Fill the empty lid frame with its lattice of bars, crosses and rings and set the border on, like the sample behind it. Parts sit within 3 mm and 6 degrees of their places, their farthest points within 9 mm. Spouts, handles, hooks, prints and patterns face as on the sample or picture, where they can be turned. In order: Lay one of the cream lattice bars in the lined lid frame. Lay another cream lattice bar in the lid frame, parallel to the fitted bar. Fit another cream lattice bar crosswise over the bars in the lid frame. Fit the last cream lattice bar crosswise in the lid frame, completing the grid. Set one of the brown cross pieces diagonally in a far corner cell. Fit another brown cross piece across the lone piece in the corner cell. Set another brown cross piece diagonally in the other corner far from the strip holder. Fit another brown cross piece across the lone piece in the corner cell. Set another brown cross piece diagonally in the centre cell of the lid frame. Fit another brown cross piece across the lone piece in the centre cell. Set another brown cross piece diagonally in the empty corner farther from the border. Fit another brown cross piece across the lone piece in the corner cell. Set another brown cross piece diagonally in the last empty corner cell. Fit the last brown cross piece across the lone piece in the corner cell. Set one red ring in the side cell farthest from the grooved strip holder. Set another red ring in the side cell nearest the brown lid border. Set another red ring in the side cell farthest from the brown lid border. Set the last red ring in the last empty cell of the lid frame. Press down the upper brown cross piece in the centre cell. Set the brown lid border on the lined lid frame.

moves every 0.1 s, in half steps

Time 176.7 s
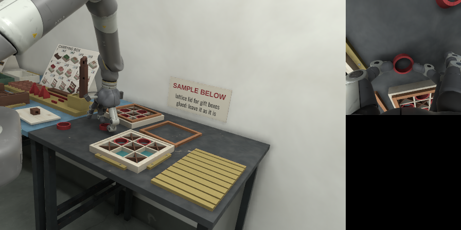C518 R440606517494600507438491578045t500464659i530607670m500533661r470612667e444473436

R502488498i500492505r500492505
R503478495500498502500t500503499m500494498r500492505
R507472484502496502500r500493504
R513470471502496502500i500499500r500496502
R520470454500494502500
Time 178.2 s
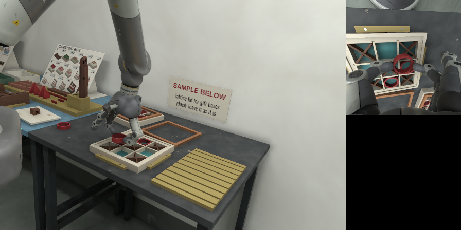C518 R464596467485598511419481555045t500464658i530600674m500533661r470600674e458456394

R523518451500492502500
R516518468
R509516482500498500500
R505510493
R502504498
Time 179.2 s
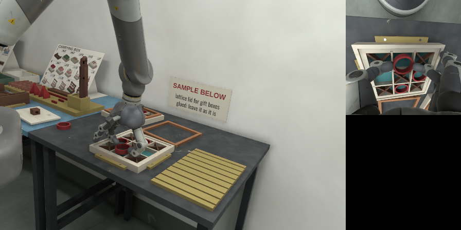C518 R469601459491599513416486553045t500464658i530600674m500533661r470600674e457455391

R496504501504500489500
R500506498503500495500
R498502498
R496502499498500500500
R498502500496500503500
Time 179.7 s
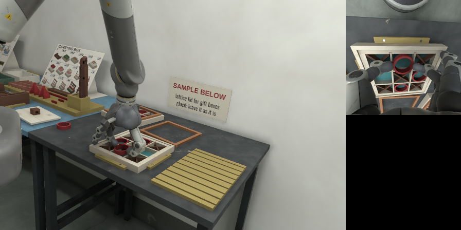C518 R468601459496599514416489553045t500464658i530600674m500533661r470600674e454453393

R500504502495498507500
R502504502492498514500
R502502502493498516500
R502502502496498513500
hold
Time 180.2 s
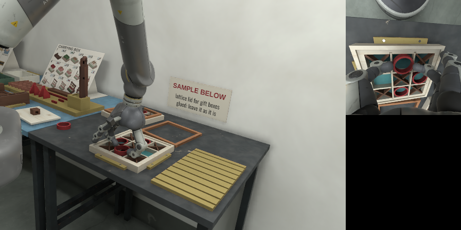C518 R468602459486599509416483552045t500464658i530600674m500533661r470600674e461458391

hold
hold
R500500500t500501500m500497499
R500498500t500501500m500500501
R498494502497500493500t500499502m500502500
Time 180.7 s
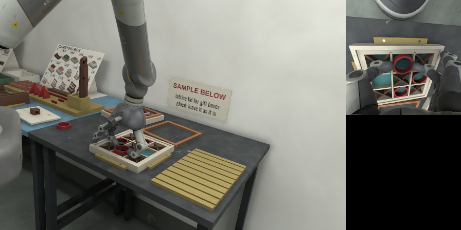C518 R468602459485598509416482552046t500464658i530600674m500533661r470600674e461458391

R498490502491500485500t500499503m500502500
R494488503486500480500
R496488503486500478500t500499502i500503498m500502502r500503498
R498490502491500483500m500502502
R498496500t500500499i500508496r500508496
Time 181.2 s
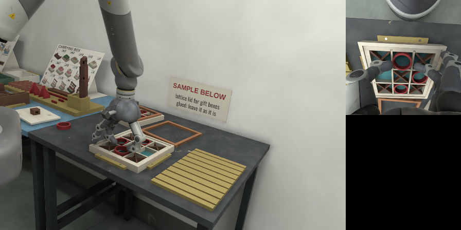C518 R468599460500600500415500553050t500463661i530602673m500536662r470601673e450453400

hold
Rt500500499i500512492r500512492
Rt500504497i500517487m500495497r500518486
R502500500t500507497m500489497
R502502498t500500499m500498500r500509492
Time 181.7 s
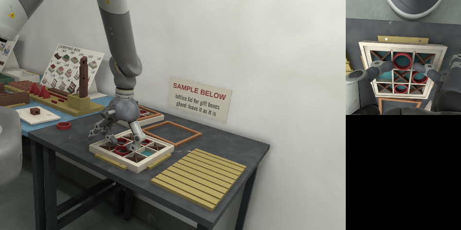C518 R468599459501600500415501553043t500466658i530621660m500532661r470621660e449453400

Rt500502499i500498502m500497498r500498502
R500502500t500503500i500501499m500496499r500501499
R500504500t500497501m500496498r500501499
R500504500t500501499i500498502m500492498r500497502
R500504500t500501500i500502499m500500501r500502499
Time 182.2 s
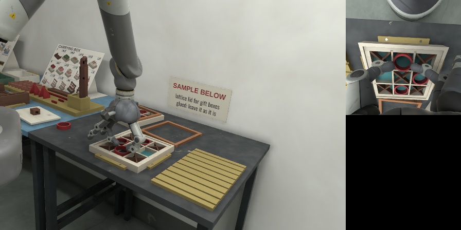C518 R468600459501600499415501553037t500467658i530623658m500527659r470623658e450453401

R500506500t500504499i500498501m500498500r500499501
R500512500t500504500i500502498m500501501r500503498
R500514500t500502500i500502498m500498500
R500512500t500502499i500501499m500495499r500500499
R500514500t500502499i500496503r500495504
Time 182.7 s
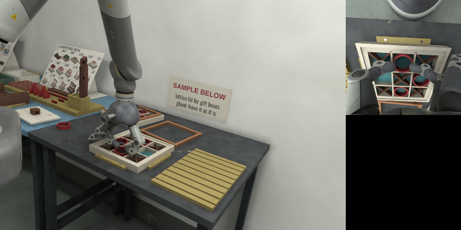C518 R468602459501600500415501553030t500470657i530620661m500523659r470622659e451455402

R500512500t500502500i500494505r500493506
R500510498t500502500i500495503r500495504
R502508498i500497502m500502501
Rt500501501i500498501r500498501
R502500498i500496503m500504502r500499500
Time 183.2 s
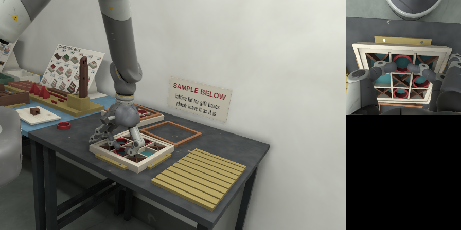C518 R468604459500600500415500553024t500472656i530616664m500520657r470616664e452455402

R502496498i500497502r500501499
R502488500i500499501r500499500
R502484500i500501499m500502501r500501500
R500488498i500511491m500503501r500508493
Ri500510492r500509493
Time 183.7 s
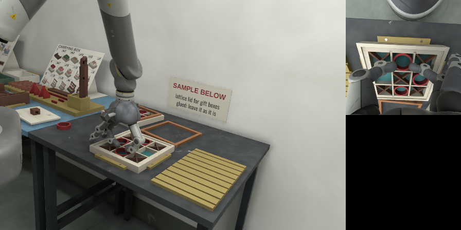C518 R468601459501600500415501553028t500473657i530616665m500524659r470617664e450454401

hold
hold
R500494500t500498500m500501500
R500490500t500490501m500510501
R496484503500498500500t500488505m500512505
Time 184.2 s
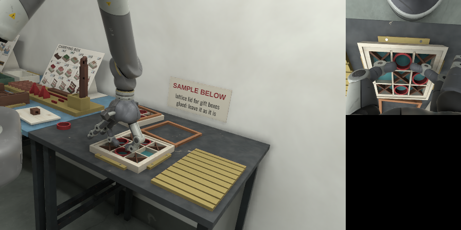C518 R468600459501600500415501553034t500470658i530625657m500528660r470625657e450453400

R491482506500496500500
R478486514500488500500
R464492525500480502500
R447496541501470504500
R428498552501462504500
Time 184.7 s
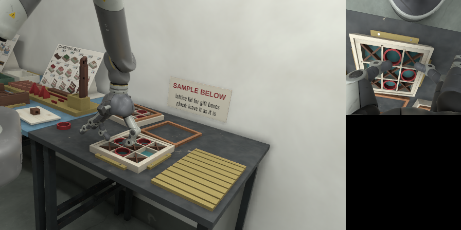C518 R460597465500600500408500539053t500461663i530625657m500537665r470625657e448452402

R414500561501454504500
R405500567501448504500
R403500569501448504500
R403500571501448504500
R403500571501448506500
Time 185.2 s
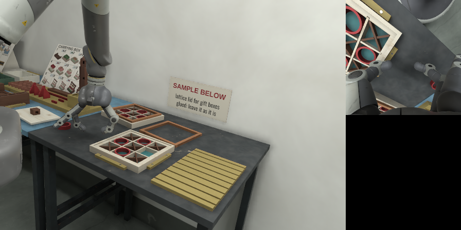C518 R437597481497600499400497497053t500461663i530625657m500537665r470625657e446458414

R403500569501448506500
R403500569501448504500
R405502569499448504500
R414512563499454504500
R425522555499460504500
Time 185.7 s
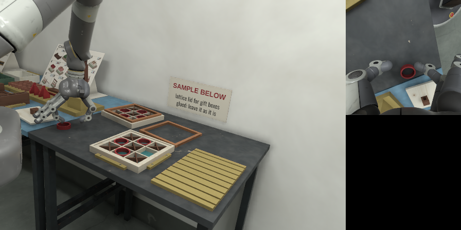C518 R410597500494600495414492449054t500461663i530625657m500537665r470625657e443469432

R442526539500470502500
R458522528500478502500
R475516517500486502500
R488512510
R496506503502498500500
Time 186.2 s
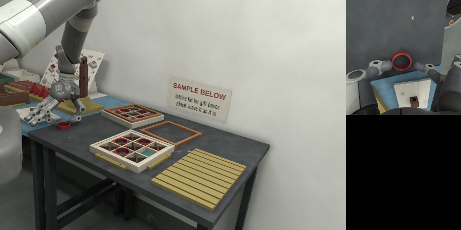C518 R398603509493599493428490431054t500461663i530625657m500537665r470625657e439477442

R500500500
hold
hold
R504502497
R507506497
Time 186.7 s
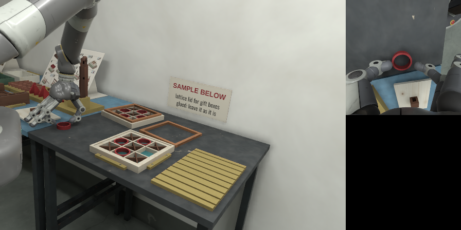C518 R398603509493600493428491431054t500461663i530625657m500537665r470625657e439477442

R506508497
R502510498
R500508500
R500504500
R500502500
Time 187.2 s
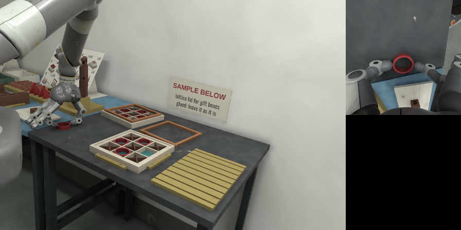C518 R399606508493600493428491431054t500461663i530625657m500537665r470625657e440478442

hold
hold
hold
Rt500506495m500495495
hold
hold
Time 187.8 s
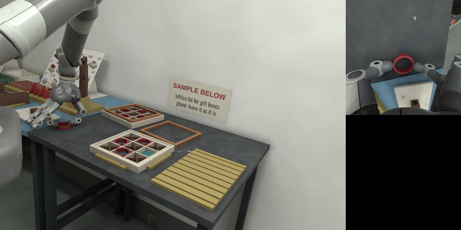C518 R399606508493600493428491431048t500464660i530625657m500535662r470625657e440478442

Rt500499501i500499500m500499502r500499501
Rt500500502i500497503m500497502r500496503
Rt500500502i500493506r500493506
Ri500492506r500493506
Rr500492506
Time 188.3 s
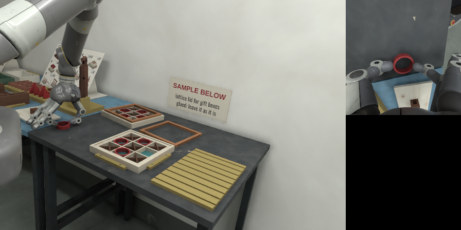C518 R398605508493600493428490431046t500464660i530617663m500533662r470619662e440478442

Ri500498502
hold
Ri500503498r500495503
R502502500r500494504
R502498500i500501499r500494504
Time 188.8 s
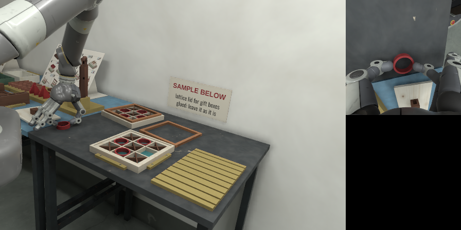C518 R398605508493600493428490431046t500464661i530613667m500533662r470610668e440478442

R502492500500502500500r500494503
R504482497t500502498i500499500m500497498r500496502
R509472494500508500500i500496503r500495503
R521468490500518500500t500502498i500493504r500496502
R534468484500528500500r500496502
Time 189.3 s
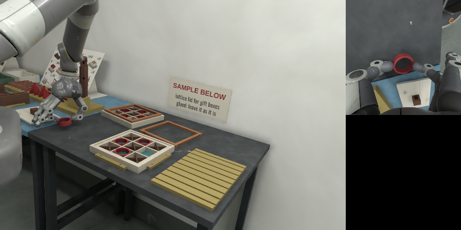C518 R401600507493600494423490437046t500464659i530610669m500533662r470602673e441474438

R549470477498540502500i500497502
R560476470498550502500i500495502
R567488467498558502500
R571498464498560502500i500497502
R572502462498560502500i500497502
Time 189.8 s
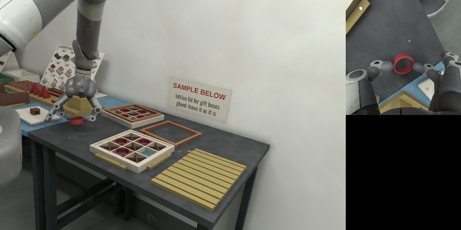C518 R417595499489599498403488480045t500464659i530602673m500533662r470600674e446465426

R572500462498560502500
R571500464500560502500i500498500
R571500464500560502500
R571500464500560502500
R572500462500560502500
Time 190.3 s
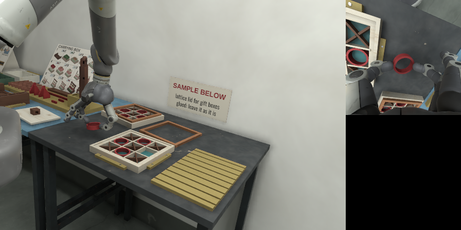C518 R437595490487599505408486537046t500464659i530600673m500533662r470600674e449459414

R570500462500560502500
R573500464502560502500
R571500464502560502500
R571498464502560502500
R570500462502560500500
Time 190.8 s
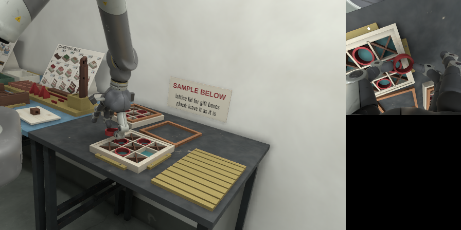C518 R457595480490599514444483581046t500464659i530600673m500533662r470600674e449455404

R571500464502562500500
R569500465502560500500
R571500464502560500500
R568500463502560500500
R565502465502558500500
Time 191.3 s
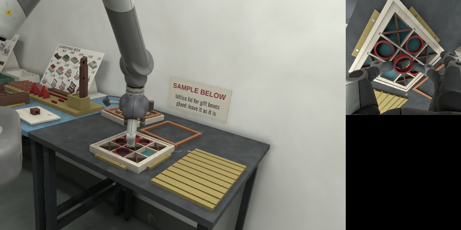C518 R476595470500598519499481598046t500464659i530600673m500533662r470600674e448452400

R558506471502550500500t500501500i500499501m500496498
R549514477500540498500
R535518483500530498500
R522516490500520498500
R513514493502512498500
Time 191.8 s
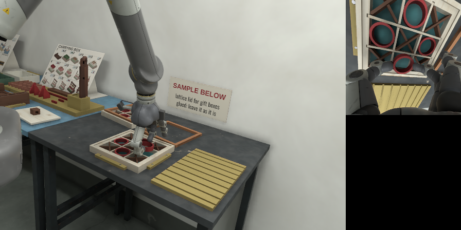C518 R488598464506598518532480593046t500464659i530600674m500533662r470600674e448453402

R506510497500506500500
hold
R500500500
hold
hold
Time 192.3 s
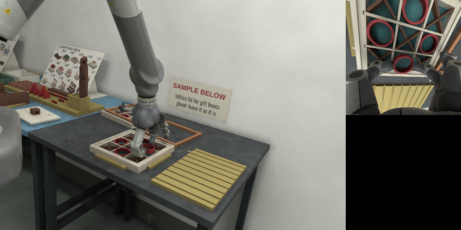C518 R489600464507598518536480591046t500464659i530600674m500533661r470600674e449454403

R498500500492502491500
R498500498487504486500
R496502503488502488500
R500504500490502492500e480504526
R500504502
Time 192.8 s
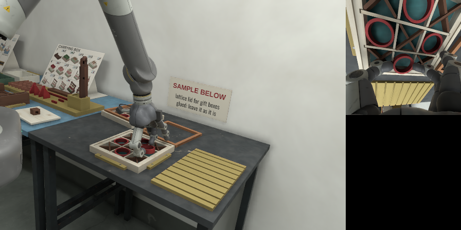C518 R489601463516598509537485592046t500464659i530599674m500533661r470600674e442453411

R499502504
R498502502
R500502500503500504500
R500502498508498509500
R502504498514498510500
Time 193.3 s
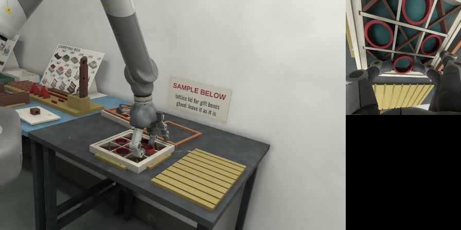C518 R489601464513598512537484592046t500464659i530600674m500533661r470600674e444454409

R504504497514498508500
R504500497511498506500
hold
R502502500502498502500
hold
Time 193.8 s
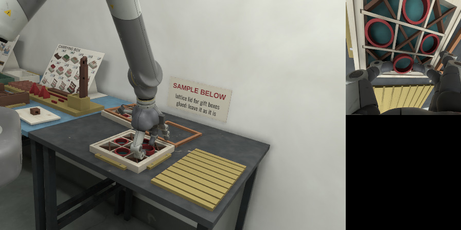C518 R489602464508598520536479591046t500464659i530599674m500533661r470600674e450454402

R500502500
hold
R500498500
R500494500
R500490500
R500490500m500496498
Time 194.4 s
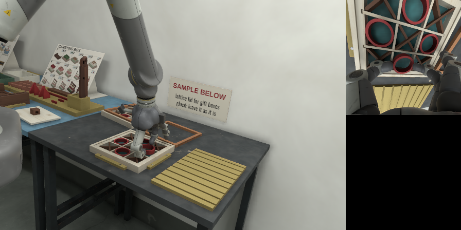C518 R489600464508598520536479591046t500464659i530599674m500533661r470600674e449454402

hold
hold
Rt500504498m500494496
hold
hold
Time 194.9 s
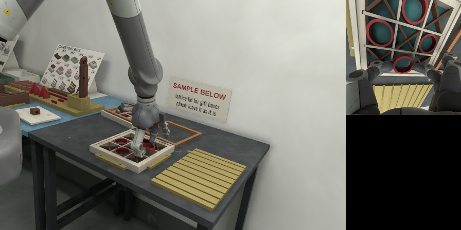C518 R489600464508598520536479591046t500464658i530599674m500533660r470600674e449453401

R498502500491502494500
R498502500481504487500e459498554
R498502502481504487500
R502504502488502490500
R500504502
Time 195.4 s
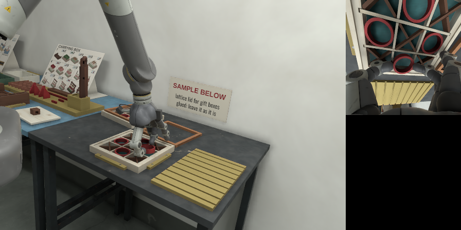C518 R489601464517598508536486592046t500464658i530599674m500533660r470600674e442454411

hold
R498502502
R500502502501500504500
R500502500507498507500
R502502498514498510500
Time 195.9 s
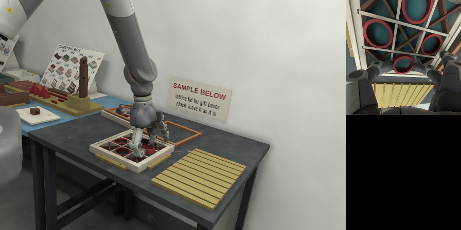C518 R489602464514598510536485592046t500464658i530599674m500533660r470600674e444454410

R501502496514498510500
R504502497511498506500
R502502498507498503500
hold
hold
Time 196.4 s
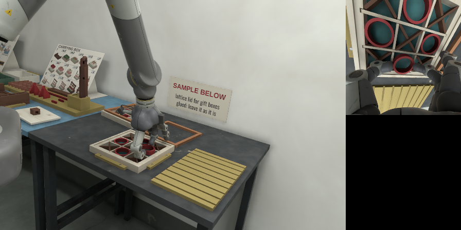C518 R489602464510598518535480591046t500464658i530599674m500534660r470600674e450454403

R500500500t500502500m500495499
R500498500500500502500t500501500m500498500
R500492502493500505500t500500501m500501500
R503488504483500509500t500499501m500502501
R503488506476500511500
R503488506474502513500
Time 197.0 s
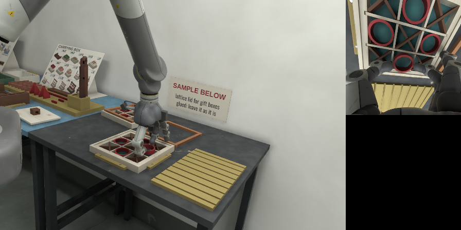C518 R490600464504600507537492593048t500464659i530599674m500535661r470600674e450456406

R501492504481500510500t500499501i500511494m500501502r500511494
Ri500516490m500501501r500516491
R500500500t500499501i500516490r500516490
Ri500514490r500513490
Rt500504498i500511491m500496498r500509492
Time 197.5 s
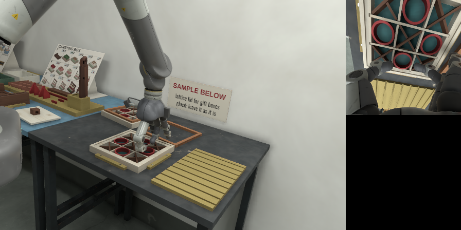C518 R489599465499600499537501593050t500463660i530617663m500536662r470617664e451458409

R500500498m500490498
R500502498t500504498
R500504498m500495499
R500506500m500497500
R500508500t500506500
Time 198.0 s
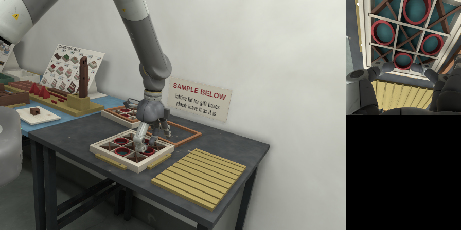C518 R489600464499600499537501593037t500467658i530624657m500527660r470620661e451458410

R500510500t500504500i500499501m500497499r500504497
R500510500i500501500m500499500r500505496
R500510500i500500501m500497499r500503497
R500510500t500502499i500494505m500495498r500498502
R500510500t500500499i500499501m500499500r500501499
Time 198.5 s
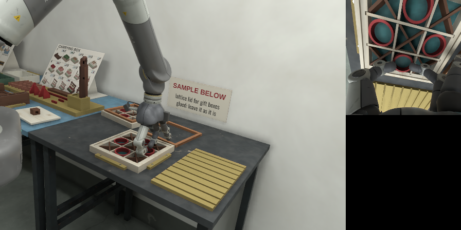C518 R489602464499600499537501593029t500471658i530623659m500523659r470621660e452460411

R500508500t500501500i500503497m500503501r500504496
R500508498t500501501i500504497r500503497
Ri500504496m500505502r500502498
R500506500i500502498
Rm500504502
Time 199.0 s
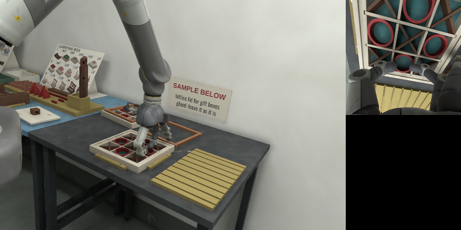C518 R489603464500600499537501593028t500473657i530624657m500524659r470624657e453460411

hold
R500500500m500504503
R500494500t500499502
R500488500
R500484500t500500501
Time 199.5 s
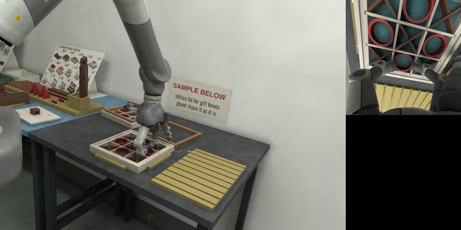C518 R490603464500600499537501593032t500472658i530625657m500528661r470624657e452459410

R500488500t500500499m500498499
hold
R500500500m500498498
hold
hold
R498500500500498500500
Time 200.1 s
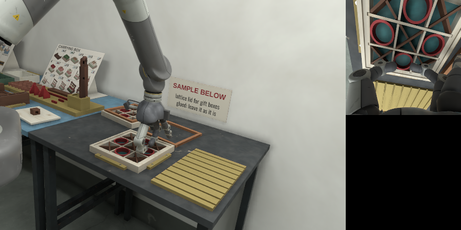C518 R489601464499600499537501593030t500472658i530625657m500526660r470624657e452459410

R496500503500494500500
R489500506502486500500
R482500512502478500500
R472500515504466499500
R465500521504454499500
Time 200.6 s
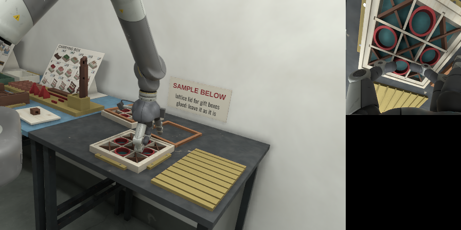C518 R484601467500600501515499599030t500472658i530625657m500526660r470625657e451458409

R465498521504450499500
R465500521504454499500
R473502517504462499500
R480504514502472502500
R487506508502484502500
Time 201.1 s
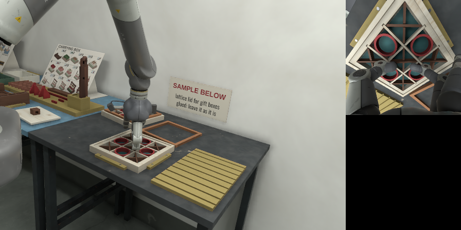C518 R477601472499600504479496598030t500472658i530625657m500526660r470625657e452458409

R494508503502492500500
R498508500
R500510500
R500512500
R500512500
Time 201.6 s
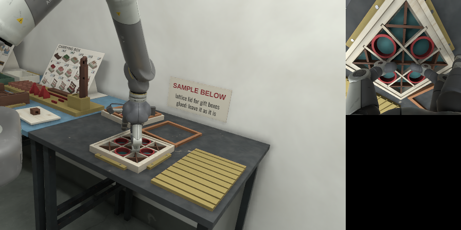C518 R477603472499600504477496597030t500473657i530625657m500526660r470625657e452459410

R498510500
R498510500t500499502
Rt500498502m500499500
Rt500500501i500495504m500496499r500495504
R498502502i500493506m500495499r500493506
R498494500t500501501i500493506r500493506
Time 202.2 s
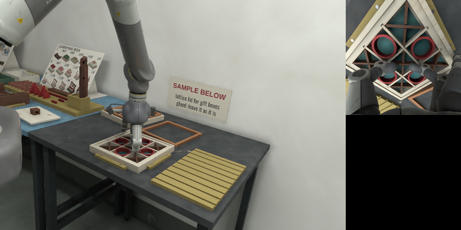C518 R477604472500600504477496597027t500473656i530622659m500524659r470622659e452459410

R498486500t500499502i500504497m500503501r500504497
R500482500
R500488500
hold
hold
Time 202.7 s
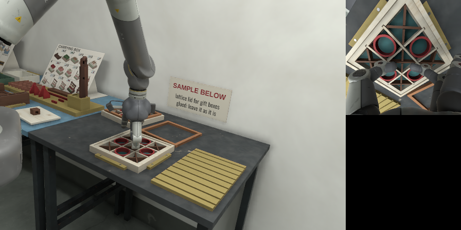C518 R476601472499600505477495597030t500473658i530624658m500526660r470624657e451458409

R500498498500498500500
R499498496500496500500
R497500493498488500500
R493500487498478500500
R488500482498466500500
